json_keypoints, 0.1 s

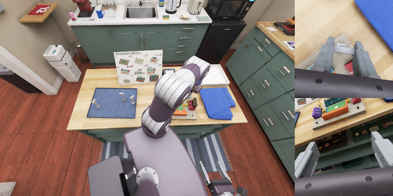R 250 -88 194, 29 87 -39, 90 -38 -19, 94. L 498 373 134, 45 18 -87, 36 -93 -1, 35. Base. Head 67 60. Camera -49 45 862, 20 47 -86, 92 -38 0
{"right": {"points": [215.9, -192.4, 241.2, 198.9, -65.7, 205.0, 301.8, -109.4, 183.0]}, "left": {"points": [443.7, 351.1, 239.1, 508.0, 347.4, 134.3, 488.4, 398.5, 134.7]}, "base": [0.0, 0.0, 0.000], "head": [1.177, 1.045]}

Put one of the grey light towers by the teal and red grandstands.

{"right": {"points": [216.0, -192.4, 241.2, 199.1, -65.7, 204.9, 302.0, -109.5, 183.1]}, "left": {"points": [443.3, 351.5, 234.9, 501.9, 363.9, 130.4, 494.7, 382.6, 130.5]}, "base": [0.0, 0.1, 0.000], "head": [1.175, 1.046]}
